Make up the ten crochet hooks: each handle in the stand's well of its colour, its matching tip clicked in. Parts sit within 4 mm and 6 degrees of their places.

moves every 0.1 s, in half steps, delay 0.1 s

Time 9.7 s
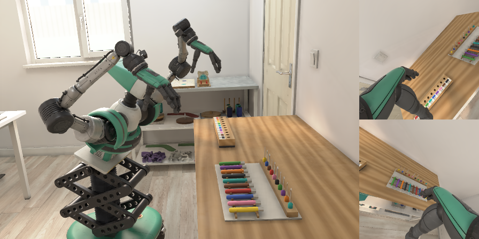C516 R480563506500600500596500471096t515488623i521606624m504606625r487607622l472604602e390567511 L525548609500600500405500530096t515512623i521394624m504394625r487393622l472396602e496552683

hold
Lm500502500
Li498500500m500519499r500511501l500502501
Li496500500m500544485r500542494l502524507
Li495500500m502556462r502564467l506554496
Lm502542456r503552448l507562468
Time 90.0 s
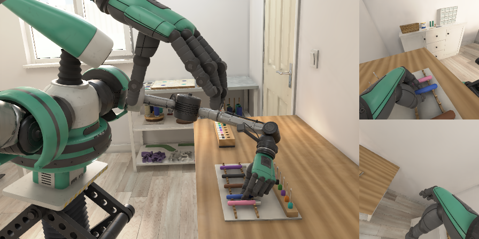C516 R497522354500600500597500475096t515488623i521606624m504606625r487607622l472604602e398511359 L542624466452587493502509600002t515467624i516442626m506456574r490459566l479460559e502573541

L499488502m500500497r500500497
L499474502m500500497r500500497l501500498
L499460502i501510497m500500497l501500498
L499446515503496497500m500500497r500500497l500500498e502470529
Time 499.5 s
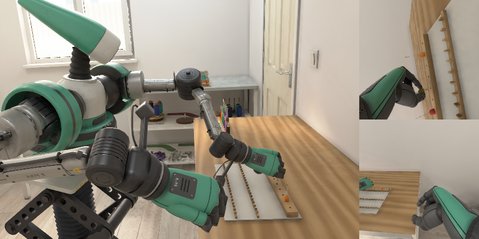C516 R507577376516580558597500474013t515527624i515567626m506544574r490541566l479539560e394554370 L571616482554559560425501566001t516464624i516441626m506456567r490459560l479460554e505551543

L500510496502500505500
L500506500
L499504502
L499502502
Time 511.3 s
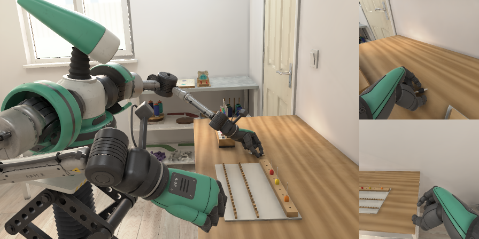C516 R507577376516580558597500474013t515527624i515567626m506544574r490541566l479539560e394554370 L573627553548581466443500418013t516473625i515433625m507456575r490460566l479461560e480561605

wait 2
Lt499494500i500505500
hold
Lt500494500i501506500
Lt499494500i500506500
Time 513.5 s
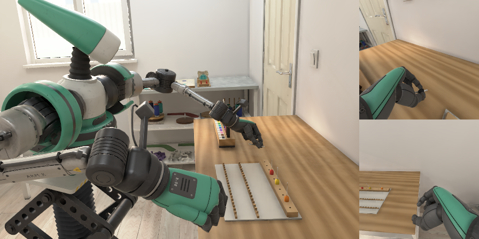C516 R507577376516580558597500474013t515527624i515567626m506544574r490541566l479539560e394554370 L573617553547582467441501419001t516465625i516441626m507456566r490460559l479459553e478557607

L503448493532518513500
L502454490532520513500
L502460484532520513500
L501464481531518514500
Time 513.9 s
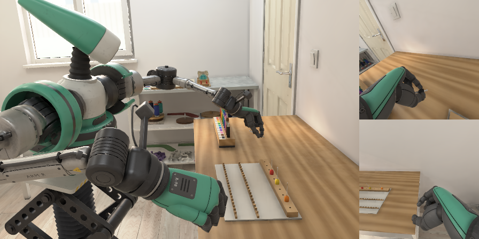C516 R507577376516580558597500474013t515527624i515567626m506544574r490541566l479539560e394554370 L573605552535592482430513430001t516465625i516442626m507456567r490459559l478460554e481553605

L501468475532518513500
L502474473532518513500
L501480470533520513500e528476468
L500482468532520513500e530476462
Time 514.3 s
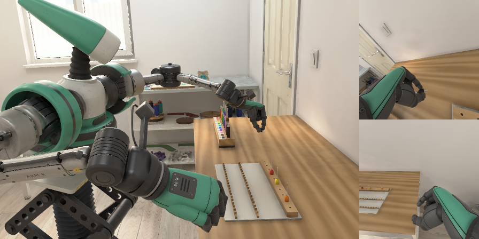C516 R507577376516580558597500474013t515527624i515567626m506544574r490541566l479539560e394554370 L573599548526597497421519442001t516465625i516442626m507456567r490459559l478460554e486550599

L499484465532518513500t501495499m500500501r500500501l501500501e527484464
L499490465532518513500e530488458
L500492463532518513500
L500494463532520513500
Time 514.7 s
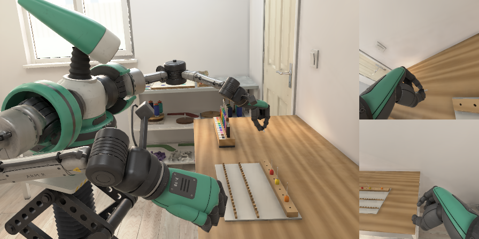C516 R507577376516580558597500474013t515527624i515567626m506544574r490541566l479539560e394554370 L573595541516597520411523461001t516465625i516442626m507456568r490459560l479460555e493546591

L500494463532520513500
L499498465532518513500
L498502462532518513500
L498504462532520513500
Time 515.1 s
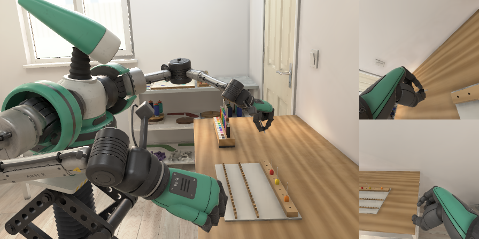C516 R507577376516580558597500474013t515527624i515567626m506544574r490541566l479539560e394554370 L573594535511591540405521479001t516465625i516442626m507456568r490459560l479459555e498544582

L498510462532520513500
L498518467532518513500
L498530473532518513500
L498538484532520513500e511504461
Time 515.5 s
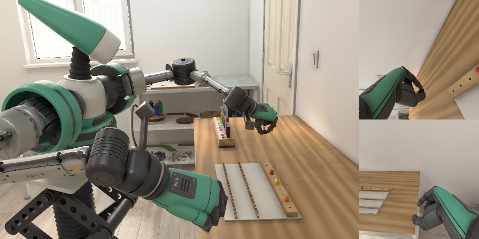C516 R507577376516580558597500474013t515527624i515567626m506544574r490541566l479539560e394554370 L572595528510582557401516495001t516465625i516442626m507456568r490459560l479459555e502543571

L499544491532520513500
L500548496530520512500
L499556497525516512500
L498560499519512507500
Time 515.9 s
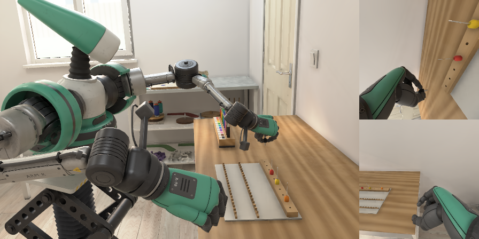C516 R507577376516580558597500474013t515527624i515567626m506544574r490541566l479539560e394554370 L572604526512565575401504513001t516465625i516442626m507456568r490459560l479459555e504545564

L498552499511506504500
L498538499
L498524499
L500514500e501502496
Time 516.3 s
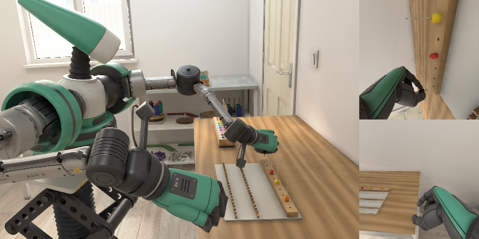C516 R507578376516580558597500474013t515527624i515567626m506544574r490541566l479539560e394554370 L572614526514559580402497519001t516465625i516442626m507456568r490459560l479459555e505551560

L500508500e501498496
L500502500
hold
hold
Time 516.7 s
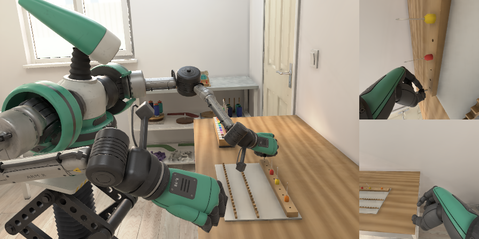C516 R507577376516580558597500474013t515527624i515567626m506544574r490541566l479539560e394554370 L572617525514559580402498519001t516465625i516442626m507456568r490459560l479459555e505551560

hold
hold
L501504498503502499500
L501508496
L501508496
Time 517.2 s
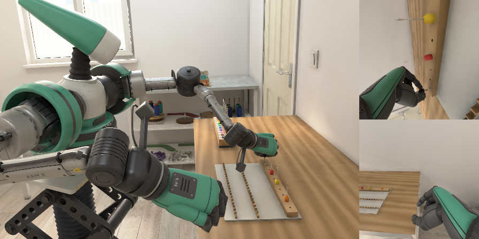C516 R507577376516580558597500474013t515527624i515567626m506544574r490541566l479539560e394554370 L572617525514558580402498519001t516465625i516442626m507456568r490459560l479459555e505551559

L501504498
L500504500
L498504499
L498504499
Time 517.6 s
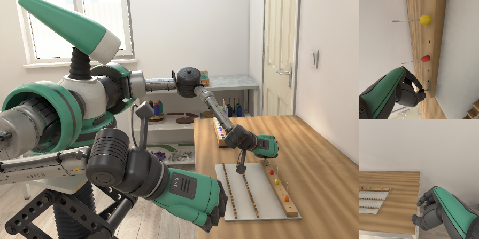C516 R507577376516580558597500474013t515527624i515567626m506544574r490541566l479539560e394554370 L573619525515558580402498519001t516465625i516442626m507456568r490459560l479459555e505552559

L500504500
hold
hold
hold
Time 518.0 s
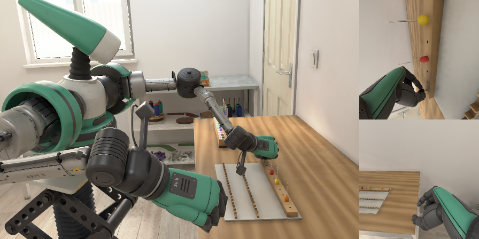C516 R507577376516580558597500474013t515527624i515567626m506544574r490541566l479539560e394554370 L573619525515558580402498519001t516465625i516442626m507456568r490459560l479459555e505553558

hold
hold
L498502499
L498504499
L500506500
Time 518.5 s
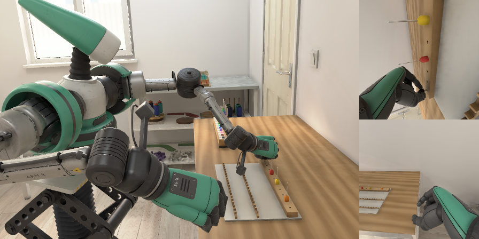C516 R507577376516580558597500474013t515527624i515567626m506544574r490541566l479539560e394554370 L573620525515558580402498519001t516465625i516442626m507456568r490459560l479459555e505553558

L499504502
L499504502
hold
hold
